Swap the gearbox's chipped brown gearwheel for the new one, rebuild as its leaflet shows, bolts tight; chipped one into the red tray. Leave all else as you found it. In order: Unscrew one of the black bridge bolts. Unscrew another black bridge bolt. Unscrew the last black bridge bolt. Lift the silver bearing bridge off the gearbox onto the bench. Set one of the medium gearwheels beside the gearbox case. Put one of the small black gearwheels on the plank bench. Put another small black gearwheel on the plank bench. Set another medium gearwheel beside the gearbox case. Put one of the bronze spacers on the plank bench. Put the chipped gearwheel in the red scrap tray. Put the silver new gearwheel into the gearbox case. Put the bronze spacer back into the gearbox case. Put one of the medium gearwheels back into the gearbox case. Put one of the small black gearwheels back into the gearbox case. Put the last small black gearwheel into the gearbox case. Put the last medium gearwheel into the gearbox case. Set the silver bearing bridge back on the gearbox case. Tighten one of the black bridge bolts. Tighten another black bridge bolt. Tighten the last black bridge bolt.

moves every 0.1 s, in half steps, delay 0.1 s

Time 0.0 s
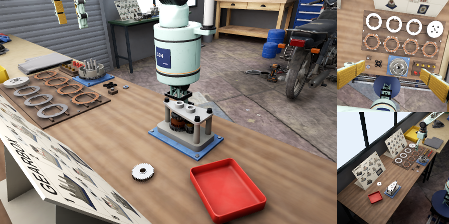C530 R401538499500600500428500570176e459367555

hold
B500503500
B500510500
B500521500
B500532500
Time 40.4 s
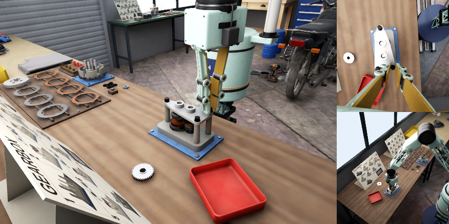C530 R528574383500600500585500553013e544389444

hold
hold
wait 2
R500500498500464500500
R500498498500430500500
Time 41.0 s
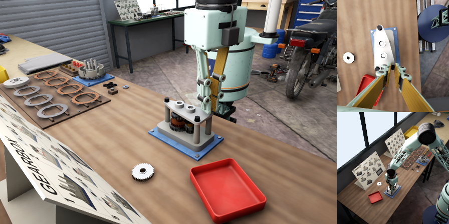C530 R528574383500600500584500554012e544389444

R500498498500416500500
R500498500500416500500
R500498500500414500500
R500498500500414500500
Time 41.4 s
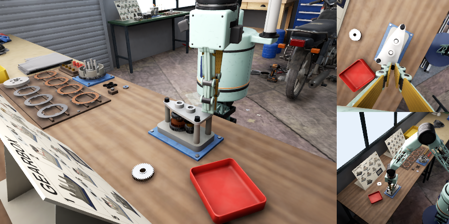C530 R528574383500600500538500592012e544389444

R500498500500416500500
R500498500500416500500
R500498500500416500500
R500498500500416500500
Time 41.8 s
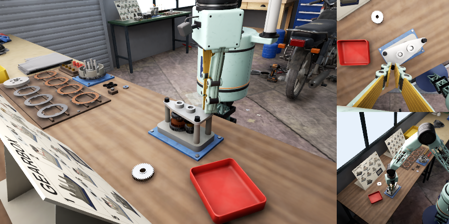C530 R528574383500600500478500598012e544389444

R500498500500414500500
R500498502500414500500
R500496502500416500500
R500496502500416500500
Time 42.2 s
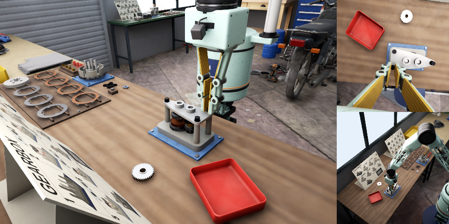C530 R528574383500600500426500567012e544389444

R500496502502416500500
R500496502502416500500
R500496502500414500500
R500496502500414500500
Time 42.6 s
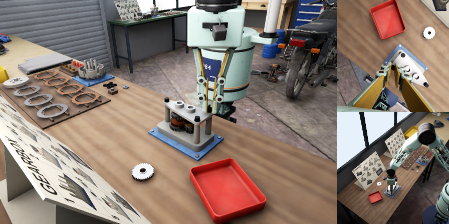C530 R528573383500600500401500512012e544389444

R498496502500416500500
R498496502502416502500
R498496502500416502500
R498496502500414502500
